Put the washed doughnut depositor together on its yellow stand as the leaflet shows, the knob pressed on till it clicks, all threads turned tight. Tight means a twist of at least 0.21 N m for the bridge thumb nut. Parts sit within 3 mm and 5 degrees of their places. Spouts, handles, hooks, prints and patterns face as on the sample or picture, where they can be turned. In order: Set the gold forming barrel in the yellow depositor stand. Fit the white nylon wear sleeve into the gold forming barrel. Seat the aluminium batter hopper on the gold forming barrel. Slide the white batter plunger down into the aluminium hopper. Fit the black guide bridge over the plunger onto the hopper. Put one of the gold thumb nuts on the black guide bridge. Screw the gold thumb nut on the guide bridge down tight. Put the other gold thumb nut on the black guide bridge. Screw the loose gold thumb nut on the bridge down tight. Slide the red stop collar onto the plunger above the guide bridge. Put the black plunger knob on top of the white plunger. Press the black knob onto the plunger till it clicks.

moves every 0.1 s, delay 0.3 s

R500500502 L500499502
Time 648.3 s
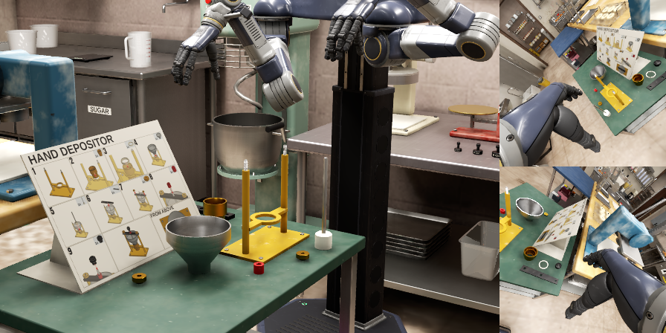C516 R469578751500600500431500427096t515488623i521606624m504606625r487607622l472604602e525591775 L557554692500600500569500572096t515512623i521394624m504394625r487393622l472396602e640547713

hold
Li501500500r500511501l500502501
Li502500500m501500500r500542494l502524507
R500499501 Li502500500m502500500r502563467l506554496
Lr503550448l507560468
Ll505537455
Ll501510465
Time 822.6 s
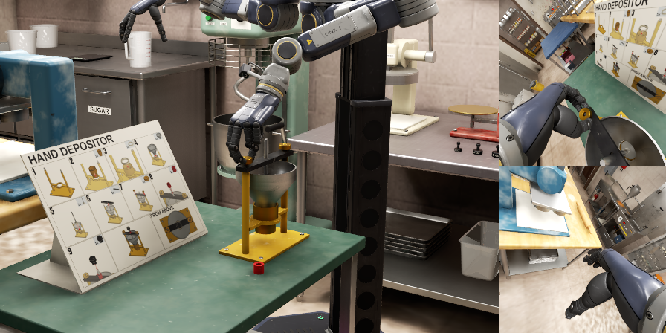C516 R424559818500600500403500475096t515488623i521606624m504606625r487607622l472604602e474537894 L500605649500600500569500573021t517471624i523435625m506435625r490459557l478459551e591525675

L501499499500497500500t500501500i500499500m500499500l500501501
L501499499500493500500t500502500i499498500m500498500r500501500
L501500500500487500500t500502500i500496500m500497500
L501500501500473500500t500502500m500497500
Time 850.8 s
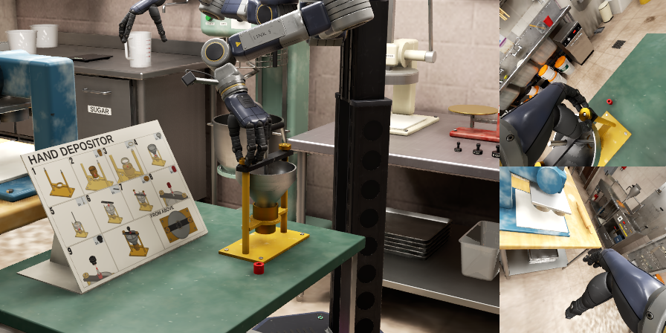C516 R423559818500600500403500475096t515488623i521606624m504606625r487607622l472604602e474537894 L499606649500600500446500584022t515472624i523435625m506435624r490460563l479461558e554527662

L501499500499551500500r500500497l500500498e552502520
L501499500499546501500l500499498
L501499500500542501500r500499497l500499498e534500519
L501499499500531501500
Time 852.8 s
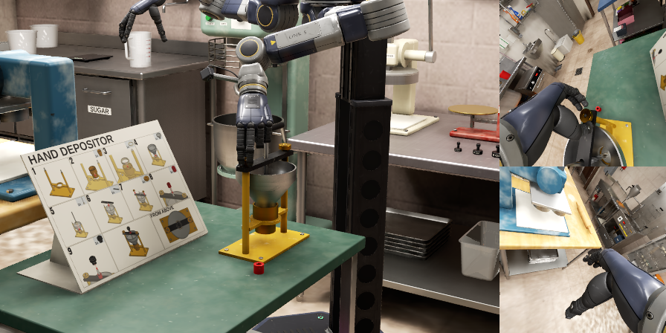C516 R424559818500600500403500475096t515488623i521606624m504606625r487607622l472604602e474537894 L500606648499600499490501600031t515477624i524431625m506431625r491458557l478458551e574532666

L501500502501461499500t500494499i499502500r500501507l501502506e463481499
L501499502500471500500t500497500i500502500m500502500r500500506l501501505e473482501
L501499501500485500500t500501500i500504500m500504500
L501499500500497500500e495494501
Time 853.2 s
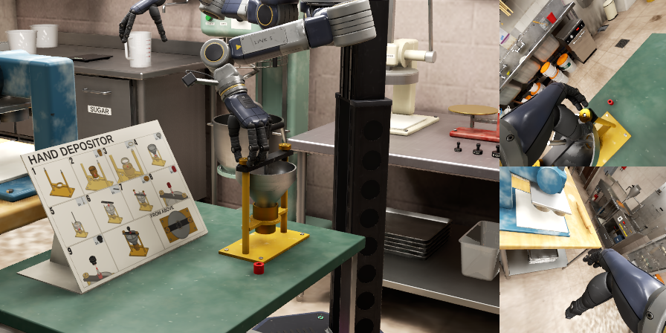C516 R424559818500600500403500475096t515488623i521606624m504606625r487607622l472604602e474537894 L500606648501600500425500566029t515476624i524432625m506431625r490460564l479461558e552532661

L502500500500506500500t501500500i500501500m500501500e500495501
L501499500500515500500t501490498i499502499m500501499r500500499l500500499
L501499500500531500500t502481496i499506498m500505498r500500497l500500497
L501499500500546500500t502476493i499509497m500508497e530485505
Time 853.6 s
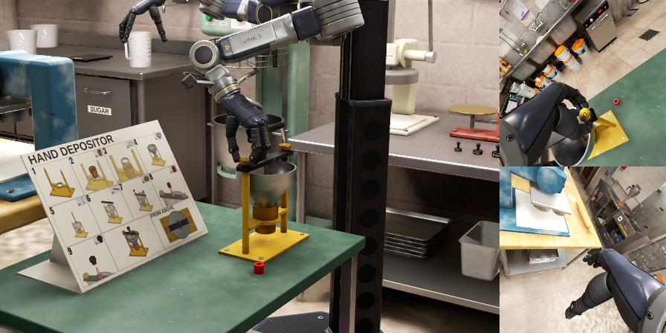C516 R424559818500600500403500475096t515488623i521606624m504606625r487607622l472604602e474537894 L500606648500600500417501556027t515476624i524435625m506435625r490460566l479461560e549529662

L502499500500553500500t501479493m500508497r500500497l501500497e541489508
L502499500500554501500t501478493i499510497m500509497r500500497l501499497e551498511
L501499499500553501500
L501499499500552500500r500500497l500500498
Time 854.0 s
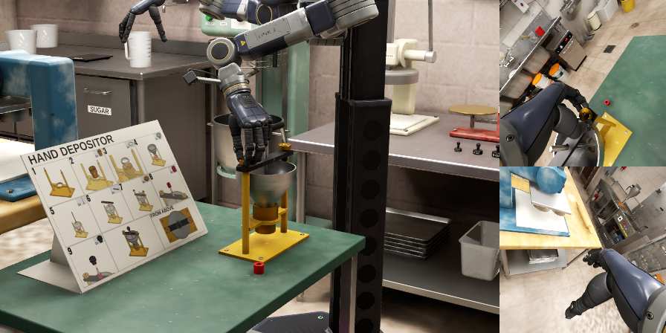C516 R423559818500600500403500475096t515488623i521606624m504606625r487607622l472604602e474537894 L499606648501600500457500590022t516472624i524436625m506436624r490460563l479461557e557525663

L502499500499548500500l500500498e549503521
L501499500499543501500r500499497l500500498
L501499500500536501500e527500516
L501499499500521501500t500479493r500499498l500499498
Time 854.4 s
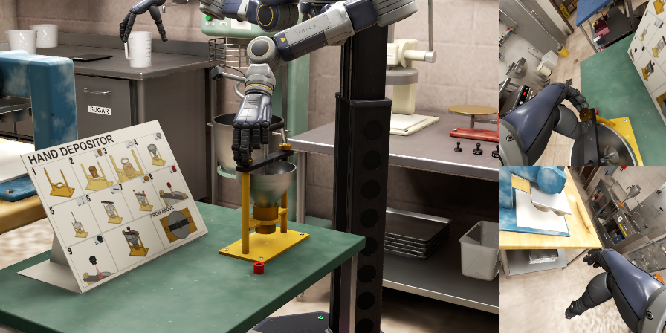C516 R424559818500600500403500475096t515488623i521606624m504606625r487607622l472604602e474537894 L500606649501600500540500592022t516472624i524436625m506436624r490460559l479460554e583524671

L501499499
hold
Lr499499499l500499499
Lt500485496i499507498m500506498r500499499l500499500
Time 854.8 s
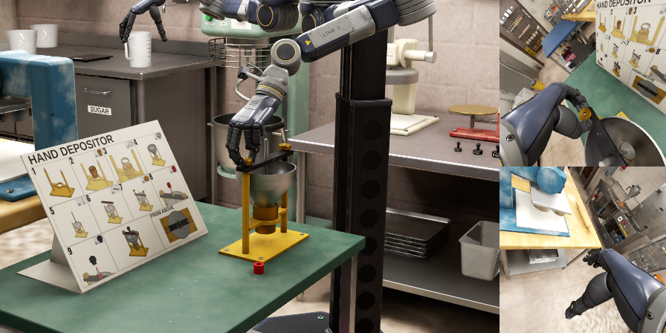C516 R424559818500600500403500475096t515488623i521606624m504606625r487607622l472604602e474537894 L500606649500600500568500573022t516472624i524436625m506436624r490459557l478459551e590524675

Lt500496499i500502499m500502499r500500501l500500501
L501499499500497500500t500501500i500499500m500499500r500501501l500501500
L501499499500492500500t500502500i500498500m500498500
L501499500500485500500t499502500i500496500m500496500
L501500501500471500500t500502500
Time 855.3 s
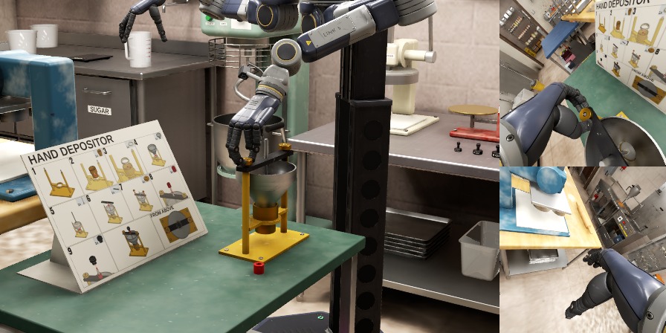C516 R424559818500600500403500475096t515488623i521606624m504606625r487607622l472604602e474537894 L500606649500600500568500573023t517473624i524435625m506436624r490458556l478459551e590524675

L500500501500459500500i500498500e469514479
L500500501500454500500
L500499501499452500500t499501500m500499501r500500502l501500501e453511478
L500499501500452500500i500499501m500498501r500499504l501501505
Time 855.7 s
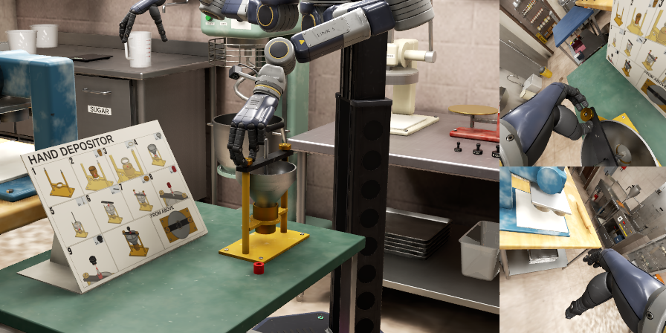C516 R424559818500600500403500475096t515488623i521606624m504606625r487607622l472604602e474537894 L500606648500600500548500588030t516476624i524432625m506432624r490459557l478459551e587528672

L501499501500452499500t499500500r500500505l501501504e453514486
L502500502500452499500e455510490
L501500502500454499500t499499500i499501500m500501500r500501505l500500505e456492495
L501500502501462499500t500493499i499504499m500504499r500501503l500500504e463482499
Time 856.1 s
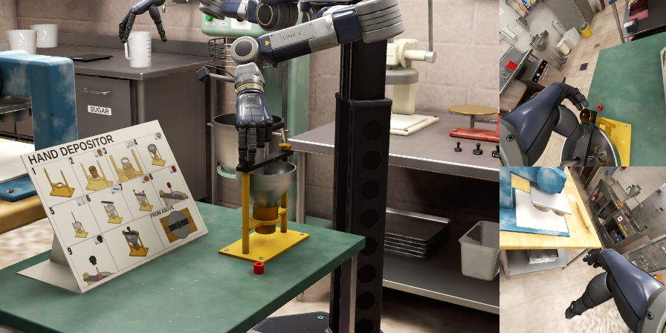C516 R424559818500600500403500475096t515488623i521606624m504606625r487607622l472604602e474537894 L499606648499600500480500598032t516478624i524431625m507431625r490459559l478460553e569534664

L501499501500472499500t500496500i500505500m500504500r500500503l500500503e472481502
L501498501500486500500t500499500i500505500m500505500r500500501
L501499500500499500500t501499500i500499500m500499500
L501499500500507500500t501492498i499501499m500502499r500500499l501500499
